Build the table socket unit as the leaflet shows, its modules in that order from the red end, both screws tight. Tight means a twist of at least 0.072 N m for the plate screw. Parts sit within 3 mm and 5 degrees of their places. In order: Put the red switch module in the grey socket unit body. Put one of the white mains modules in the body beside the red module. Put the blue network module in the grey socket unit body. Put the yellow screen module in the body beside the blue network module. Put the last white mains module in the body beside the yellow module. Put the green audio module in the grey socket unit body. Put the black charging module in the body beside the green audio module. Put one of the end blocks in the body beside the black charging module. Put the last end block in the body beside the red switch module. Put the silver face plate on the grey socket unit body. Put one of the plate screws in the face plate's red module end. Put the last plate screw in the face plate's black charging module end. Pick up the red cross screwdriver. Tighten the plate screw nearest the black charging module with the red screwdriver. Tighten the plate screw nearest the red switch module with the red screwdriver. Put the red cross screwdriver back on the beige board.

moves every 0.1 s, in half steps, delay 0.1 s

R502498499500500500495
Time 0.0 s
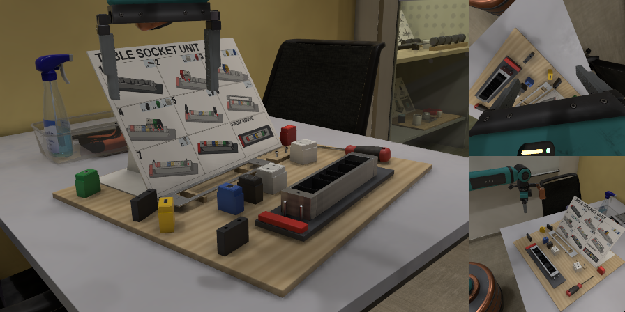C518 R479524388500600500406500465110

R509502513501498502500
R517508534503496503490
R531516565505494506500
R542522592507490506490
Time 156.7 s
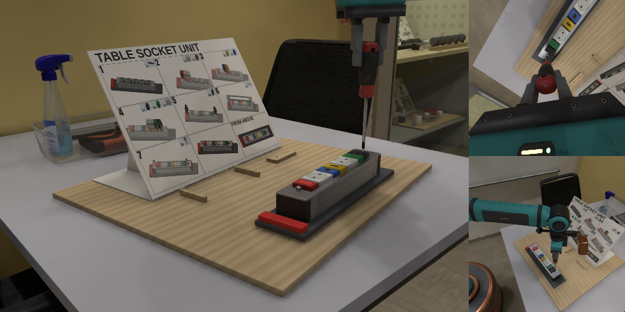C518 R561526461501600500403501474031

R501498498499368502500
R501496498499370502500
R501496498500370500500
R501496498500370500500
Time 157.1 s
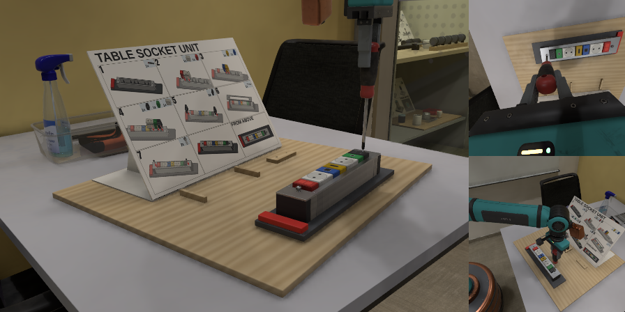C518 R561526461500600500444500417031

R501498498500368500500
R501498498500374500500
R499504498500410500500
R499512498500458500500
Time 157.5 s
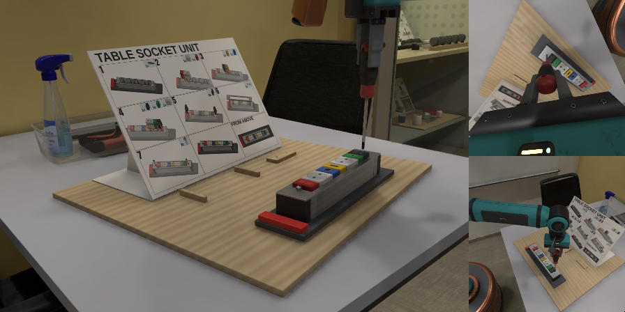C518 R561526461500600500531500405031

R498512499498528499500
R501506498500584500500
R501502498500620500500
R501502498500632500500
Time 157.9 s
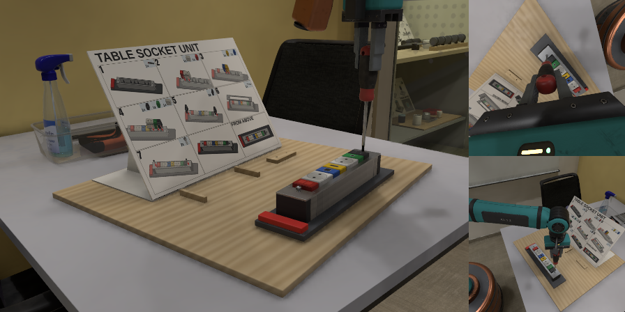C518 R561528461500600500529500404031

R501502498500634500500
R499502498500634500500
R499502496500634500500
R499502498500634500500
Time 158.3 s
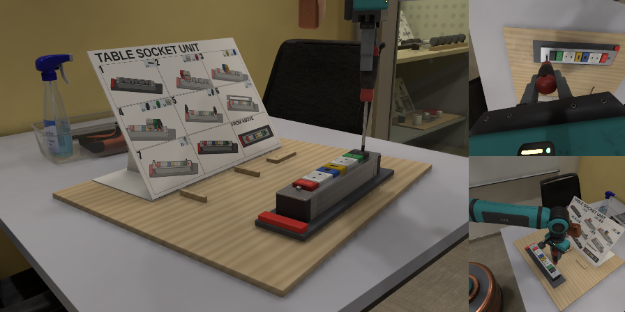C518 R561528461500600500451500413031

R499502498500634500500
R499502498500634500500
R499502498500636500500
R499502498500636500500
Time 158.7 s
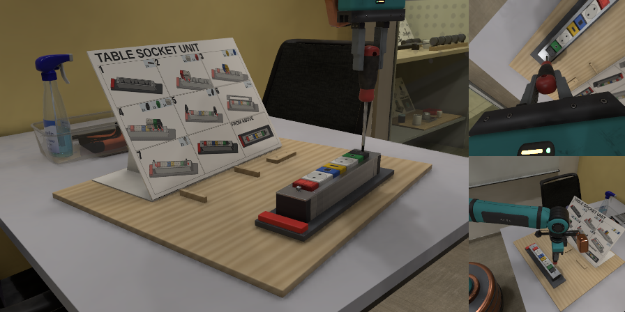C518 R561528461500600500403500477031

R499502498500636500500
R498502499500634500500
R498502499500634500500
R498502499500634500500
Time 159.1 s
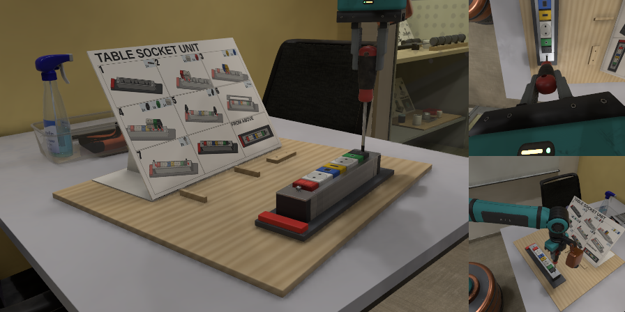C518 R561528461500600500418500557031

R501502498500634500500
R501502498500634500500
R500502500499636502500
R500502500500636500500
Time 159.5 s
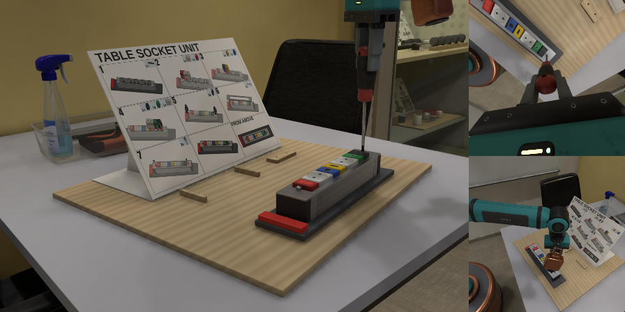C518 R561528461500600500485500599031

R500502500500636500500
R501502498500634500500
R501502498500632500500
R501502498500598500500
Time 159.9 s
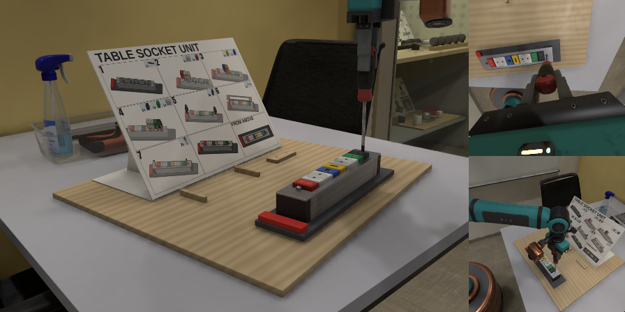C518 R561528461500600500563500577031

hold
R501502498500516500500
hold
hold
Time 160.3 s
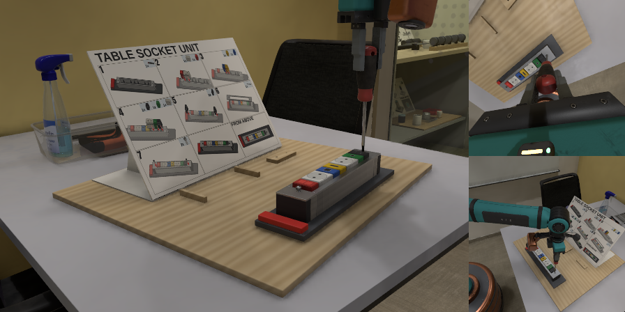C518 R561528461500600500590500544031

R501492498500494500500
R501486498500480500500
R501484498500442500500
R501488498502404501500
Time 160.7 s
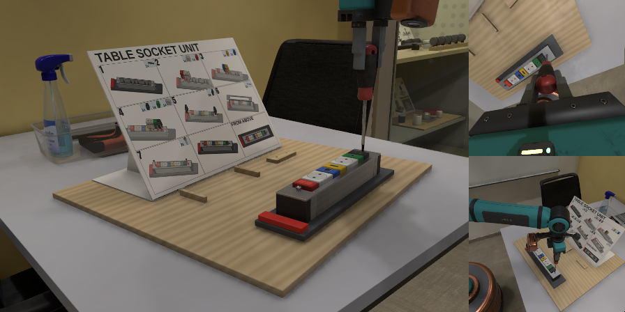C518 R561527461500600500586500550031

R499494498500378500500
R499496498500370500500
R499496498500368500500
R499496496502368501500
